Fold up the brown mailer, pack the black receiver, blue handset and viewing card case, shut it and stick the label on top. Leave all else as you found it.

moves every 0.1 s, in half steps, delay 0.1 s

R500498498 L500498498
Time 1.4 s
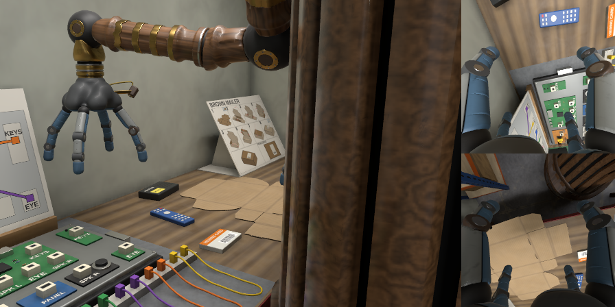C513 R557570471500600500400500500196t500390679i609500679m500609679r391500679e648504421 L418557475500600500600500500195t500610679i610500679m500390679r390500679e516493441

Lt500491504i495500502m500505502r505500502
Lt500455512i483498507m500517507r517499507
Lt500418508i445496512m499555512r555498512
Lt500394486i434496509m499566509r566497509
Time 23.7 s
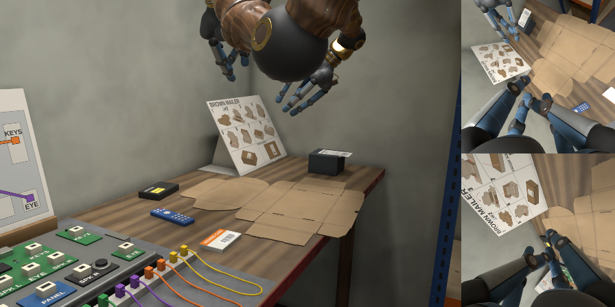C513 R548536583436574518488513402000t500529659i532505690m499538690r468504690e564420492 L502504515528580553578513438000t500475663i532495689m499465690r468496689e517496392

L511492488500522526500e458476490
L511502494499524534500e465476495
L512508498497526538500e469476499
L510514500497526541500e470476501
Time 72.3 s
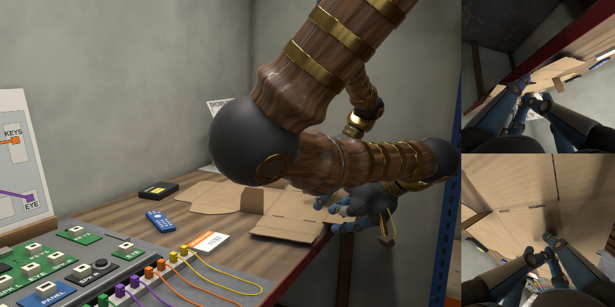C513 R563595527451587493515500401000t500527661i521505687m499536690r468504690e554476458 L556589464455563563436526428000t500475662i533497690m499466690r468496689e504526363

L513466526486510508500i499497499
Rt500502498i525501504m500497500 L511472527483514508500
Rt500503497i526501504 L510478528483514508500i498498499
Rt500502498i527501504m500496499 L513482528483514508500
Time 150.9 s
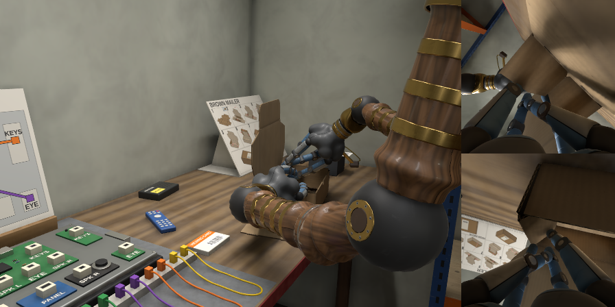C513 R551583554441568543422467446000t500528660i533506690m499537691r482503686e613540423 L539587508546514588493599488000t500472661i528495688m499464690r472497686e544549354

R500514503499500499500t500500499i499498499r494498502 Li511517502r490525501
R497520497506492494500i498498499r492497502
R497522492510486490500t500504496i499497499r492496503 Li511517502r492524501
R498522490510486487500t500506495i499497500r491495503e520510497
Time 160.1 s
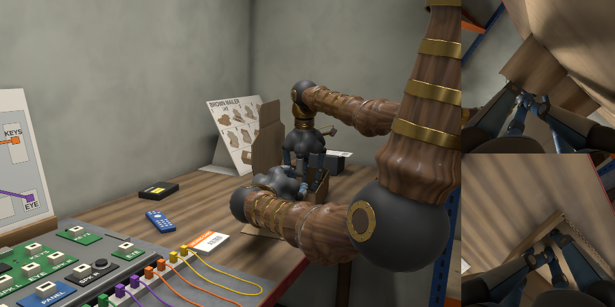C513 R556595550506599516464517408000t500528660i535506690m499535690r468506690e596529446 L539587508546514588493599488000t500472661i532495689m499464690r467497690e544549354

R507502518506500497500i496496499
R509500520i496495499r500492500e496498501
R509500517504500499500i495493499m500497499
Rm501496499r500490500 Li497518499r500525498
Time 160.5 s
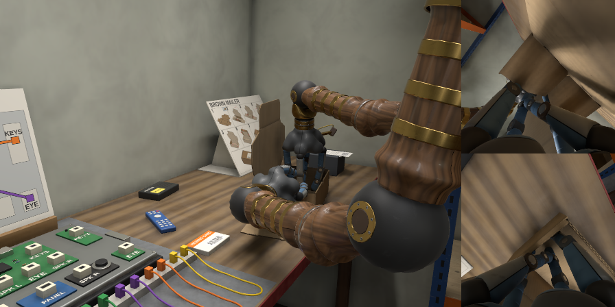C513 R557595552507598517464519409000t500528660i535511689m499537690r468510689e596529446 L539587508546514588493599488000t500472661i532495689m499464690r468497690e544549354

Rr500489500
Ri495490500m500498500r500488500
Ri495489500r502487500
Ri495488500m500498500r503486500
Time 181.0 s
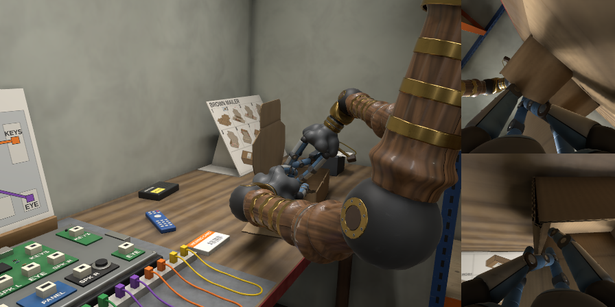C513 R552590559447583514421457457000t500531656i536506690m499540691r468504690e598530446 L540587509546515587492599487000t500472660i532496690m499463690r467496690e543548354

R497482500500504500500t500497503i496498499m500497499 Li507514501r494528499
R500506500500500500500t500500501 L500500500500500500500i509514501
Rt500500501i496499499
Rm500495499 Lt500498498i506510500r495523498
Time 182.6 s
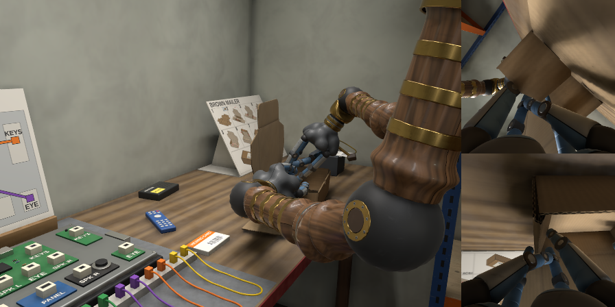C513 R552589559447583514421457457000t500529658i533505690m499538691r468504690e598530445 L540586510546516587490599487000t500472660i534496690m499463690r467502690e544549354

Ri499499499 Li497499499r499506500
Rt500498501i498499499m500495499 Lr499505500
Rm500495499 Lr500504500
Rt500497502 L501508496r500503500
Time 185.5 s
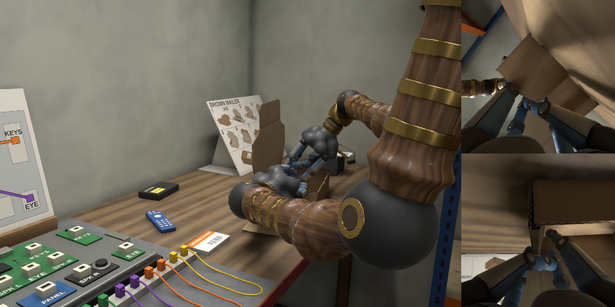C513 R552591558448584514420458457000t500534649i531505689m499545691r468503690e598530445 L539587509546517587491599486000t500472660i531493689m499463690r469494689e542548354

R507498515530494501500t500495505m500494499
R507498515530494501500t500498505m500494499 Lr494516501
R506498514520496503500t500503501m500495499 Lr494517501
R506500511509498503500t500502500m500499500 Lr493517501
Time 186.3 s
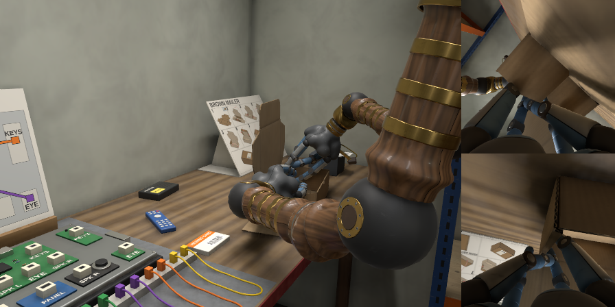C513 R553589562446579529423468444000t500531655i537510690m499540691r468504690e605536439 L539587509546517587491599485000t500472660i532495690m499463690r463495691e542548354

Ri491492498 Lr499518499
Ri490492498 Lr496518499
Rt500499502i488491498 Lr494518499
Rt500498503i487490497 Lr494518499
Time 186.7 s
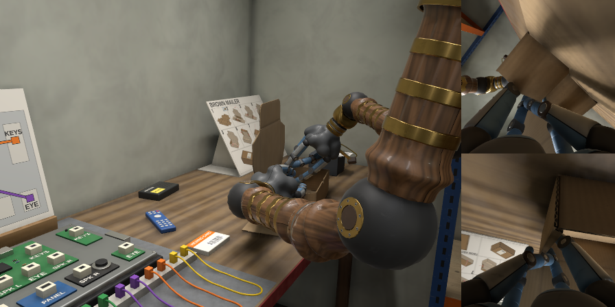C513 R553589562446579529423468444000t500531655i537509690m499540691r468504690e605536439 L538587509546517587491599485000t500472660i533496690m499463690r469495690e542548354

Ri487490497 Li503510500r493518499
R504502510t500498502i487490497m500498500
R507502513t500495505i486490497 Lr492519499
Rt500498502i486491496m500497500 Li506510501r491519499
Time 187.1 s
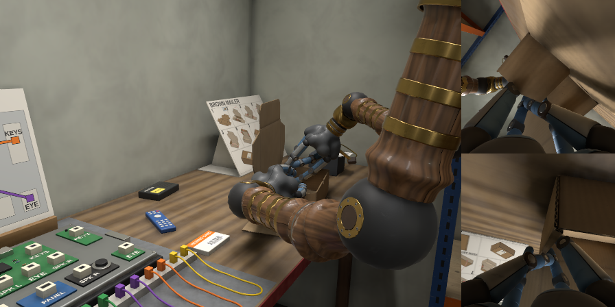C513 R553589562446579529423468444000t500531655i535506690m499541691r468504690e605536439 L539587509547517587491599486000t500472660i530496689m499463690r471496689e542548354

Rt500496504m500495500 Li506510501r489519500
Rt500501500i485490496m500494499 Lr486519501
R506502508t500498502i484490496m500495499 Li509509502r490519501
Rt500499501i483490496 Lr493520501
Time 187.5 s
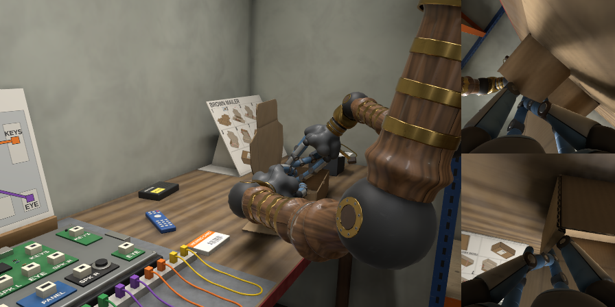C513 R553589563446579529423468445000t500531655i535506690m499542692r468504690e605536439 L539587509547517587490598486000t500472660i528496688m499463690r468495687e542548354

Rt500497502i483490495m500495499 Li510509503r495520501
R506504508t500496504 Li508509502
R506508508t500495505i483489495m500495499 Li506509501r496521501
R506514508t500498502i482489495 Li508509501r498521500
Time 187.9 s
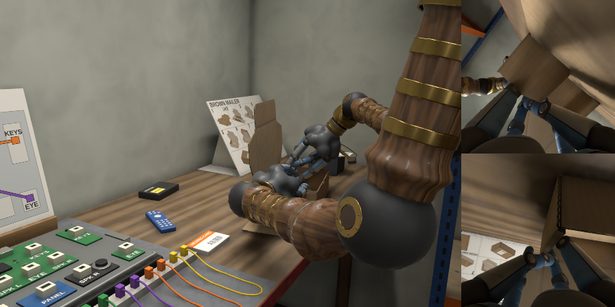C513 R553589563446579529423467445000t500531655i535506690m499540691r468504690e605535440 L539587509547517587489598486000t500472660i534495690m499463690r465495689e542548354

R504518507t500494506i481489494m500496499e501500499 Li506509501
R504524507t500498502m500497499e500502497 Li505508501r499521500
R504528504t500493507i480488494m500498500e506506497 Li503509501
R504532504t500497504m500499500e510508496 Li503509500r496521500
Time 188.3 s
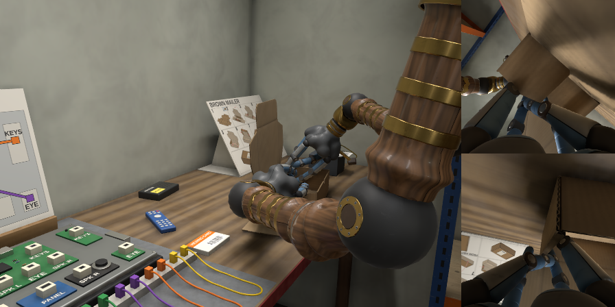C513 R553590563445578529423467445000t500533653i534507690m499540691r468504690e604535440 L539587509547517587490598486000t500472660i534495690m499463690r466496689e541548355

R504530507t500493506m500499500 Li502509500r498520499
Rt500495505i482487495m500497499
Rm500497500 Lr498519500
Rt500494505 Lr498519500
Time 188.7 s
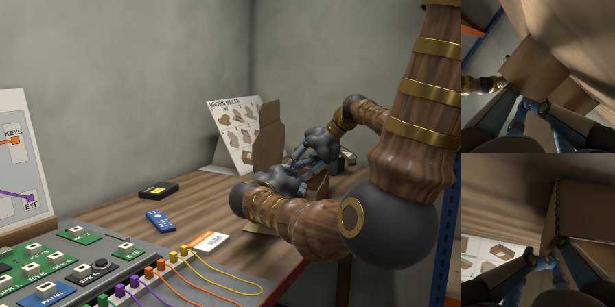C513 R553591562446579528423467445000t500535651i531507689m499543691r468504690e604535440 L539587509547517587490599486000t500472660i531495689m499463690r468497689e542548355

Rt500495504i483486495 Li506509501r498519500
Rt500497502m500494499
Rt500493506i484486495m500493499 Lr497519499
Rt500496503 Lr496519500
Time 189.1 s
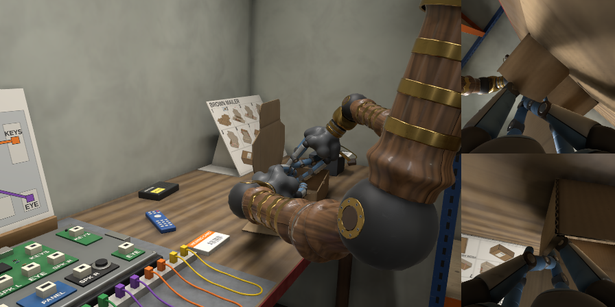C513 R553591562446579528423467445000t500535650i531507689m499545692r468504690e604535440 L539587509546517587490599486000t500472660i532495689m499463690r467497690e542548354

R504522507t500492508i484485495m500497499 Lr497519499
R503510503t500497503
R500496497t500495505i485485495m500493499
R499488493t500494506 Lr496519500
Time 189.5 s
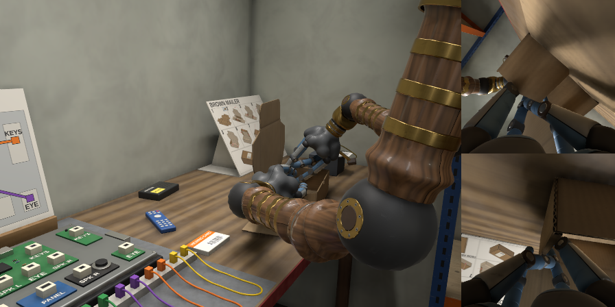C513 R553590562446580528423467445000t500533650i531504689m499542691r468504690e604535440 L539587509547517587490598486000t500472660i532495689m499463690r470497689e542548354

R500484492503502500500i486489495
R503490494490504501500m500498499e482486507 Lr495519500
R504500499477506500500t500501499i489493496m500497499e465474530
R504504501472506500500t500504499i492493497m500499500
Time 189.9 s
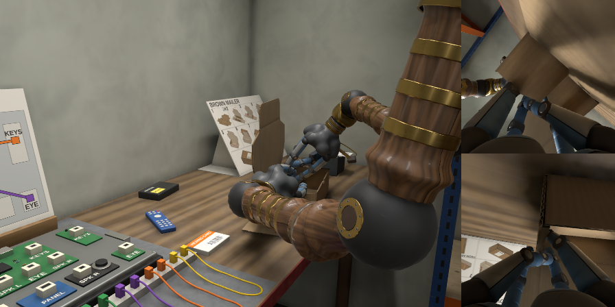C513 R552589560446580525422464449000t500528655i525496688m499537690r468504690e603535438 L539587509546517587490598486000t500472660i532495689m499463690r469497689e542549354

R506504500475506500500t500500501i494496497m500501500
R504502499486504500500t500497504i495499498
R503498500496500499500t500493506i498501499
Rt500498502i500502500m500496500 Li506510502
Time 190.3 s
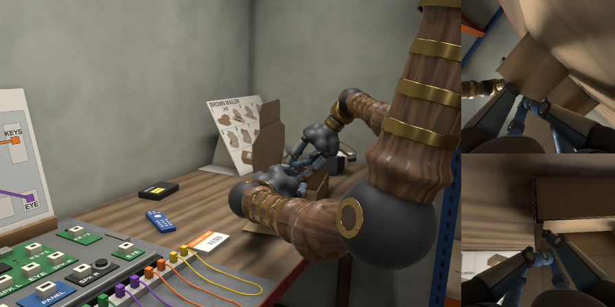C513 R552590559447583515421457457000t500528657i521494686m499538690r468504690e598531445 L539587510547517587490598486000t500472660i532494689m499463690r470497689e542549354

Rt500502499i502503501
Ri504504502 Li504510501r495518501
Rt500502499i508508503 Li501509500
R500502500i508507502m500499500 Li500509500r496519500
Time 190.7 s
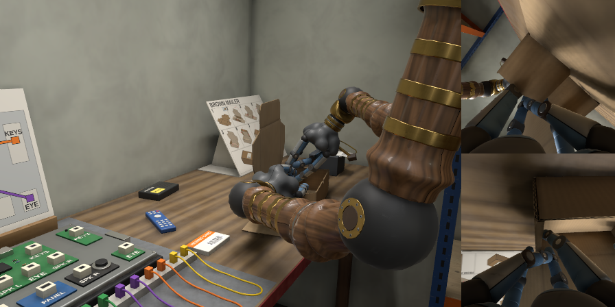C513 R553589559447583514421457457000t500527659i525499688m499537691r468504690e598530445 L539587510546517587489598486000t500472660i534495691m499463690r466497690e542549354

Ri506505501 Li503509500r495519500
R500496500m500499500
R499476496m500499500 L504520496r497519500
R497454492t500502498e486490494 L506518497r497519500
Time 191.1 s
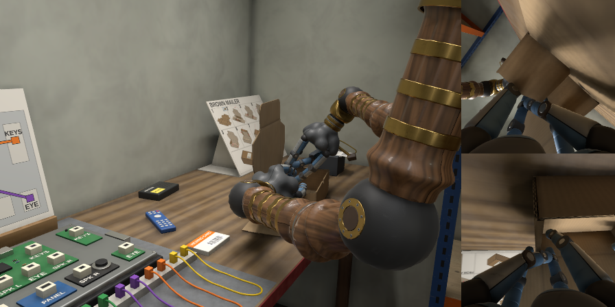C513 R552588559447583514421457457000t500527659i532505689m499540692r468504690e598530445 L539587510546517587490598486000t500472660i531495689m499463690r465497691e542549354

R500440489501492499500e484488499 L510516504i506508501r495518500
R500438486503484497500e490492504 L514510511i506508501r498518499
R501458487504482496500t500501499e497498509 L510498499i506507501r501517499
R503478489506480494500t500502498e504500510 L506482483
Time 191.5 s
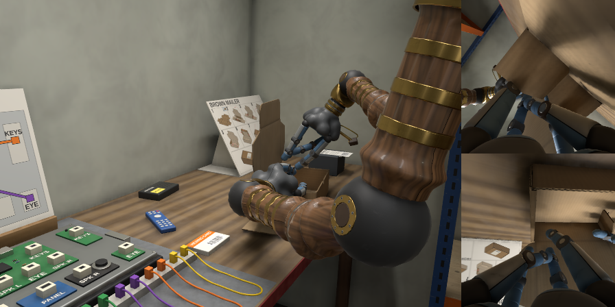C513 R552576556447584512423459450000t500527659i532505689m499541692r468504690e595529444 L539587511546517587490598486000t500472660i533498690m499463690r464501691e541548355

R508486489506478494500e507502513 L500472475i503503501r501512498e508500477
R508486486506472494500e509502514 L493458468i498496500r498508499e473492459
R506488483507468493500t500501499e510504515 L485446458i495493499r495492501e459488448
R504490482510466493500e511504514 L484442453i495493499r494485502
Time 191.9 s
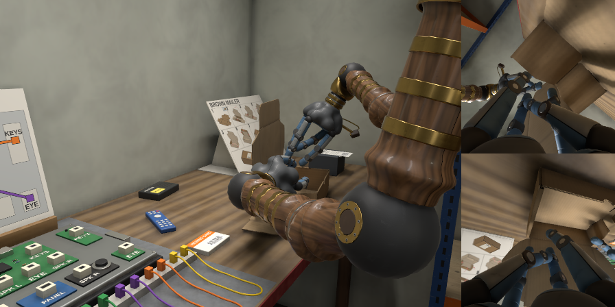C513 R553573554450586507432466435000t500527659i532505689m499541692r468504690e597530446 L538579506546516587491599487000t500472660i536500691m499463690r471515689e540548349

R505492480510466493500t500502498e511504514 L485444458r494486502
R507492482508466491500e511504514 L493462473r494490501
R506494483508466491500e509502514 L500486489r496495501
R507494484508466491500 Lr496498501
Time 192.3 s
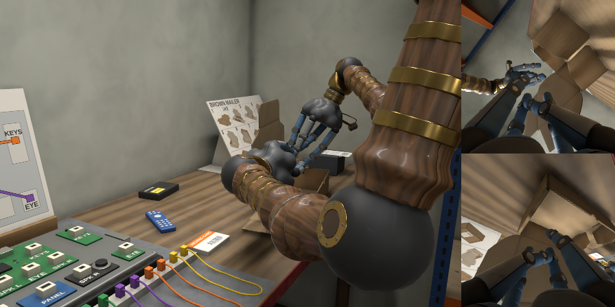C513 R554571549455589501450476417000t500527659i532505689m499541692r468504690e600531448 L535569498546516588492599487000t500472660i532495690m499463690r469498690e533545338

R508494483508466491500 Lr496499501
R507494482508466491500 Lr495500501
R506492483510466493500 Lr498500500
R504492482510466493500
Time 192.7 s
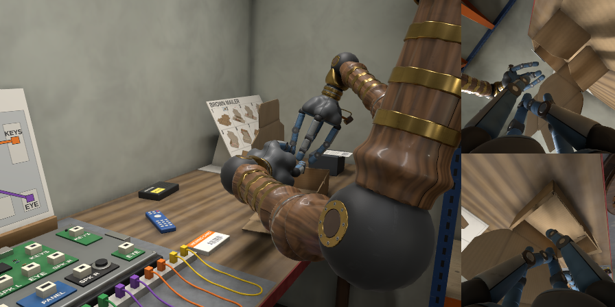C513 R555570545462592496473485405000t500527659i532505689m499541692r468504690e603533450 L535569498546515587492599487000t500472660i532495690m499463690r465497691e533545338

R507494482508466491500e501500507 Lr501500500
R507494482508466491500 Lr503500499
R506492483508466491500t500501498
R504494487506478494500
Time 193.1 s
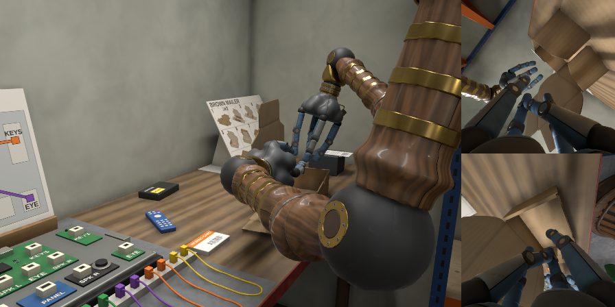C513 R556568541469595494498493400000t500527659i532505689m499541692r468504690e605534450 L535569498546515587492599487000t500472660i532495690m499463690r467497690e533545338

R503498494501492499500t500501499
Rt500502498
Rt500501499
Rt500502499
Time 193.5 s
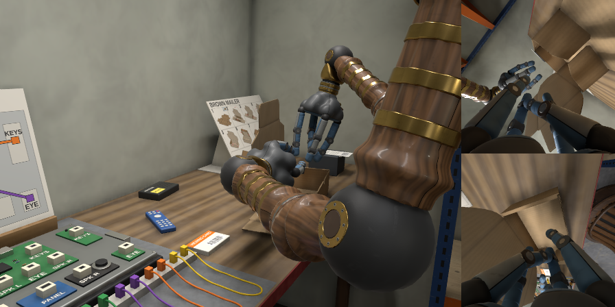C513 R557568540471596493505494400000t500527659i532505689m499540692r468504690e606534451 L535569498546515587492599487000t500472660i532495690m499463690r468497690e533545338

hold
Rt500502498
R504498499t500501498
hold
Rt500501499
Rt500502498
Rt500501499
R500498497t500502498 L501498499
R497498497t500501499 L499498499 B499499500
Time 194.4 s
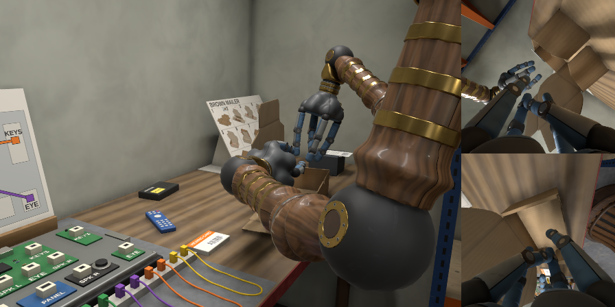C513 R557568540471596493505494400000t500527659i532505689m499540692r468504690e606534451 L535569498546515587492599487000t500472660i532495690m499463690r468497690e533545338

R493500499t500502498 L493498499 B498498499
R490500499 L490498499 B497497498
R487498499t500501499 L487498499 B495496498
R482498499500498500500t500502498 L484500496500498500500 B494494498
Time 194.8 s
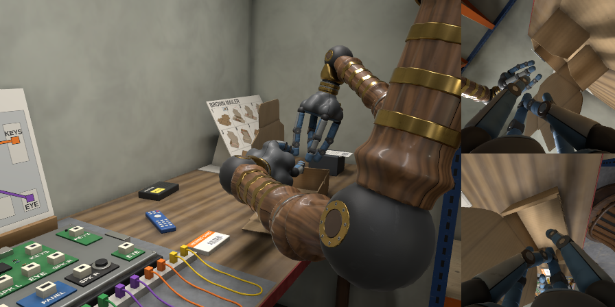C513 R557568540471596493505494400000t500527659i532505689m499540692r468504690e607534451 L534569498547515587492599487000t500472660i532495690m499463690r468497690e534545338

R477498497 L479500496 B493493497
R473498499t500501499 L475500498500498500500 B493493496
R470498499500498500500t500502498 L473498496500498500500 B492492496
R466498498e477484503 L470498496 B491491496
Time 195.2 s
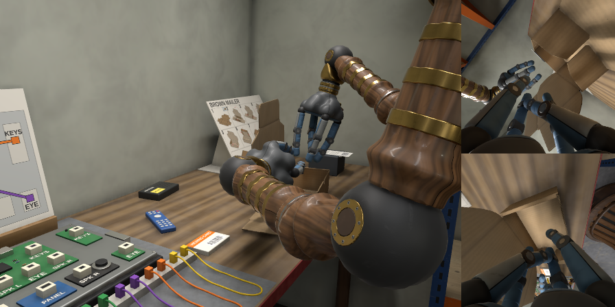C513 R557568540472596493505494400000t500527659i532505689m499540692r468504690e609532451 L535569498547515587492599487000t500472660i532495690m499463690r468497690e537545339

R465498497501498501500t500501499e476484502 L469498495500498500500 B490491495
R462496497t500502498 L466498495 B489490494
R462498497500498500500 L463498495500498500500 B489489495
R460498499t500501499 L463498496499496501500 B489489495
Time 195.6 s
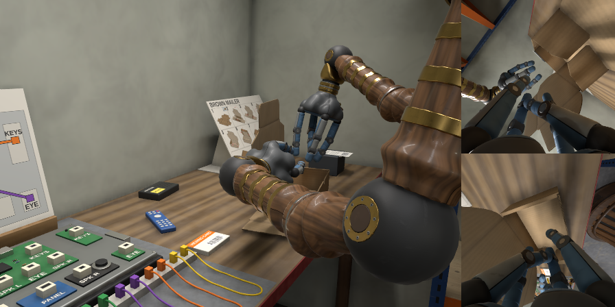C513 R557568540472596493505494400000t500527659i532505689m499540692r468504690e612529451 L534569498547515587492599487000t500472660i532495690m499463690r468497690e541545341

R457500499500498503500t500502498 L463500496 B489489494
R459500498501498501500 L463500496501498501500 B488489494
R459498498501498501500t500501499 L462498495e481492507 B488489495
R460496496t500502498 L463498493500496500500e476490506 B489489495
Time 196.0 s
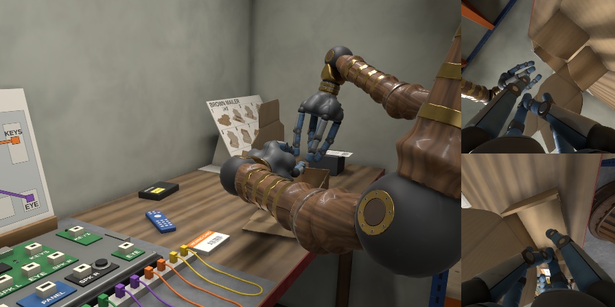C513 R557568540472596493505494400000t500527659i532505689m499540692r468504690e616526452 L535569498547515587492599487000t500472660i532495690m499463690r468497690e545544343

R461498495500498500500 L464496495 B489489495
R462498498t500501499 L466498496 B489490495
R466498499502498501500t500502499 L467500498500498500500 B490491495
R467498498e479482506 L471498496 B491491495
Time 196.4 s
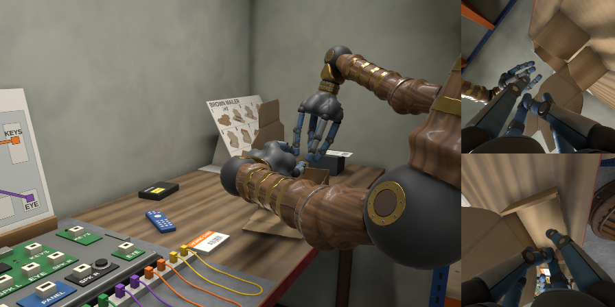C513 R557568540472596493505494400000t500527659i532505689m499540692r468504690e620522453 L535569498547515587492599487000t500472660i532495690m499463690r468497690e547542343

R470498498 L473498495500498500500 B492492496
R474498499500498500500t500501498 L474498496 B492493497
R479498497 L480498499500498500500 B493493497
R481496497 L484498497 B494494497
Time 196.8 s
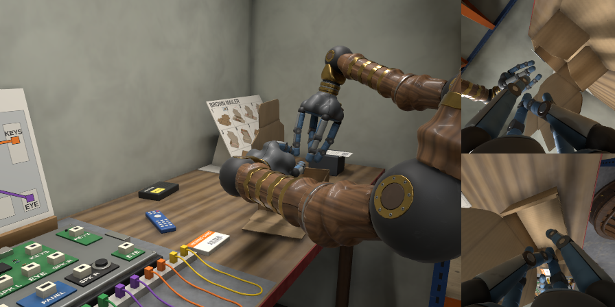C513 R557568540472596493505494400000t500527659i532505689m499540692r468504690e623519453 L535569498547515587492599487000t500472660i532495690m499463690r468497690e549541345

R487498500t500501499 L487498497 B496496498
R490498499t500502498 L491498498 B497497498
R493498499t500501499 L494498498 B498498499
R498498499 L498498499
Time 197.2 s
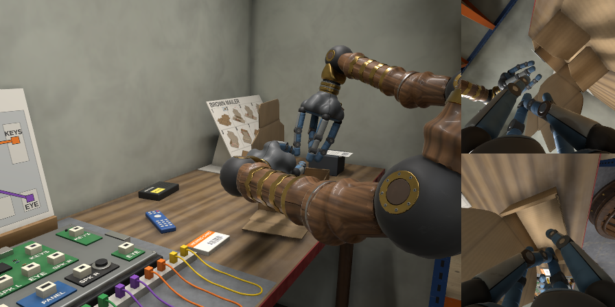C513 R557568540472596493505494400000t500527659i532505689m499540692r468504690e625517453 L535569498547515587492599487000t500472660i532495690m499463690r468497690e550540346

Rt500502498
hold
R503498500t500501499
Rt500502498
hold
Rt500501499
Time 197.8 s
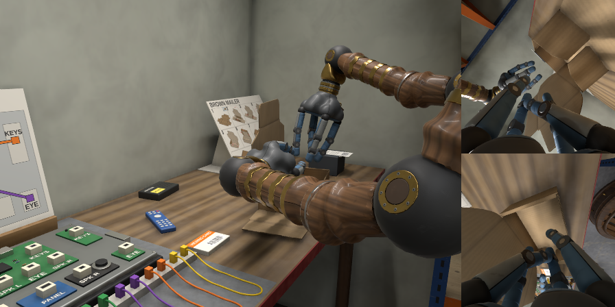C513 R557568540472596493505494400000t500527659i532505689m499540692r468504690e625517453 L535569498547515587492599487000t500472660i532495690m499463690r468497690e550540345

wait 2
R492506506491490498500 L504494495480496512500
R478516513484482494500t500502498 L505492491462492523500
R481526513487484494500 L503490490458492525500
R491538508491490498500t500501499 L505490491458492525500
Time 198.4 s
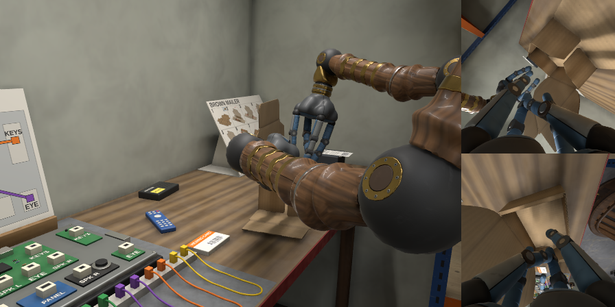C513 R553570542475596483513486402000t500527659i532505689m499540692r468504690e623511461 L535569497541535584483593469000t500472660i532495690m499463690r468497690e544537340

R497546503496494499500t500502498 L505490491458492525500
R500548500 L506490492458492525500
R503552500t500501499 L506490492457492527500
R504554498 L505490494453490528500
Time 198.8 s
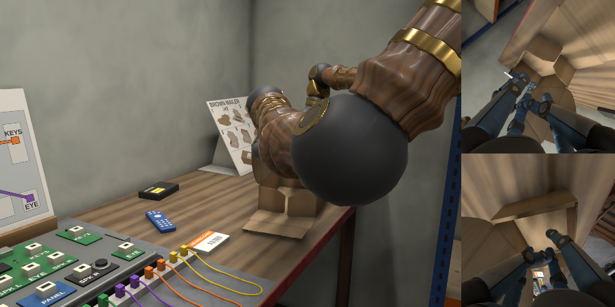C513 R552581542478595479517483403000t500527659i532505689m499540692r468504690e623507468 L535569495526567570469574441000t500472660i532495690m499463690r468497690e526524340

R504550498 L504494495450490529500
R504538498 L504498495450490529500
R504526498t500502498 L507504495452490530500
R503522500 L507516495450490531500e476442629
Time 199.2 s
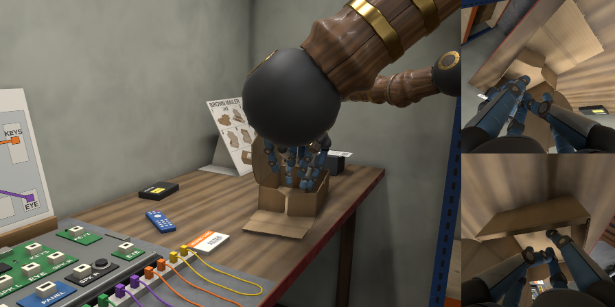C513 R552592542478595479516483403000t500527659i532505689m499540692r468504690e626507471 L534569493505591542462540417000t500472660i532495690m499463690r468497690e514513357

R504522498t500501499 L508536496454490527500e494456623
R504522498t500502498 L506568502472494515500e515492578
R503520497i500499500 L503582503488498505500e523516538
Rt500501499i502498501 L503552500496500502500
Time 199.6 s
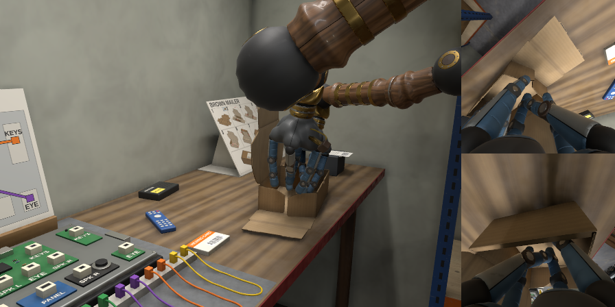C513 R553596543478595480516483403000t500527659i528508688m499540692r468504690e626507472 L535580492488598517463512408000t500472660i532495690m499463690r468497690e512506379

R499516492i503496501 L501516498
Ri505496502
R499514492499500504500i506495502
Ri507494503
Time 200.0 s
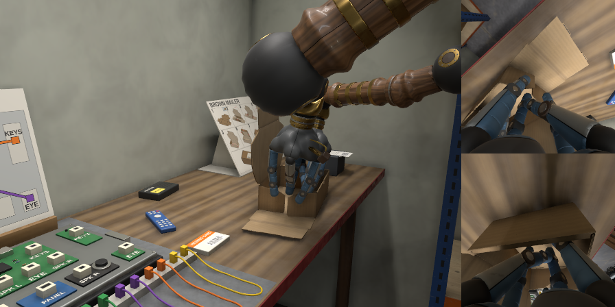C513 R553596543479596480516483403000t500527659i526508688m499540692r468504690e627506473 L535584492488598516462511408000t500472660i532495690m499463690r468497690e514507381

Ri509494503
R498516493i511494503 L502498504
Rt500502498i509493502 L500500521
Ri510493502 L502502535
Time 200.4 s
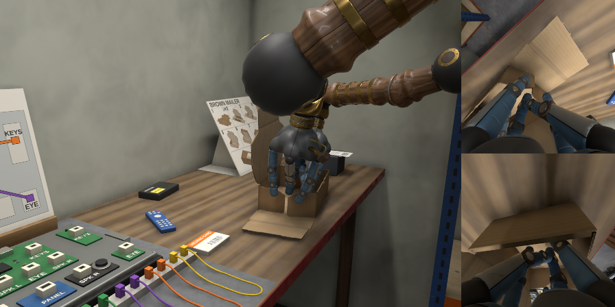C513 R553596543479596480516483403000t500527659i527508689m499540692r468504690e626506474 L535584493488598516463511408000t500472660i532495690m499463690r468497690e514507381

Rt500501499i510492502 L504502539498500496500
Ri513492503 L505500538496500489500
Ri514491503 L509500536496500486500
Ri515491503 L514502533494500485500
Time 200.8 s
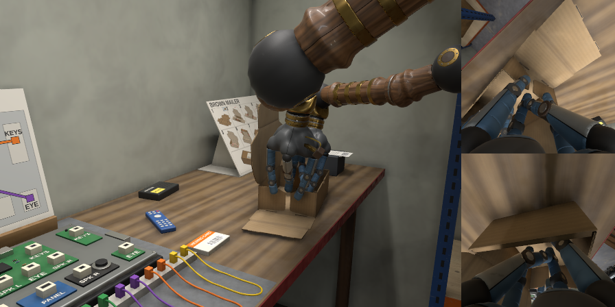C513 R553596543479596480516483403000t500527659i528508688m499540692r468504690e626505474 L535585501493599514463510408000t500472660i532495690m499463690r468497690e517506389

Rt500502498i515491503 L521504531496502486500
R501518493i514490503 L527502527496502489500r500499500
Rt500501499i513490503 L527502520496500492500
Ri513490503 L527500515498500493500
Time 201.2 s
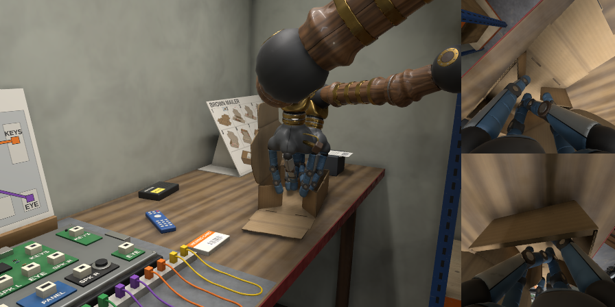C513 R552595543479596480516483403000t500527659i529507688m499540692r468504690e626505474 L540586508503599510463510407000t500472660i532495690m499463690r468497690e520505398

Ri514489503 L525500508499500494500e507496516
L519500505500500497500
Rt500502498 L512500502i500499499
L507500501
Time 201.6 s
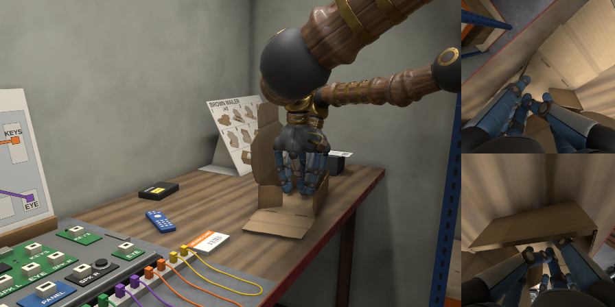C513 R553595543479596480516483403000t500527659i529507688m499540692r468504690e626505474 L545586509506599509464510407000t500472660i531495690m499463690r468496689e522504401

Rt500501499i515489504 Li502499500
Ri515488504 L504500501
Ri517488504 L506500499
Ri518488503 L501500498
